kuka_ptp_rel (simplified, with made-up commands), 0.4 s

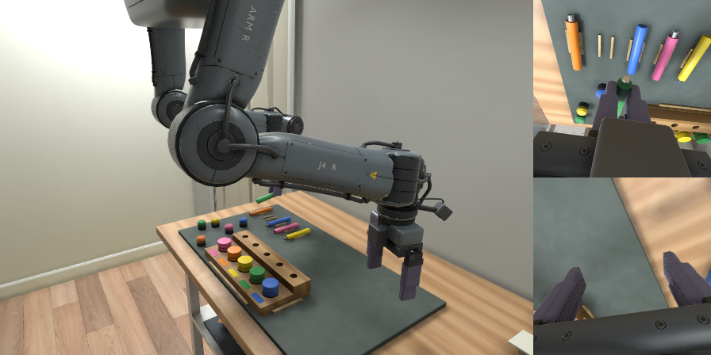R joints -28 3 13 108 -38 -76 -137, 246 -293 125, 2 0 -100, -26 -97 0, 94. L joints -9 0 -6 91 11 -98 -7, 317 217 121, -26 -2 -96, -2 -100 3, 15. Torso joints 758. Base. Camera -260 -663 527, 50 80 -32, 85 -53 -1

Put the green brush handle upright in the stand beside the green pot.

R: PTP_REL {A1 0.06, A2 0.02, A3 -0.09, A4 -0.04, A5 0.06, A6 0.00, A7 0.03}
L: PTP_REL {A1 -18.79, A2 3.26, A3 -12.51, A4 16.40, A5 2.82, A6 25.61, A7 3.96}
L: GRIP(0.0)
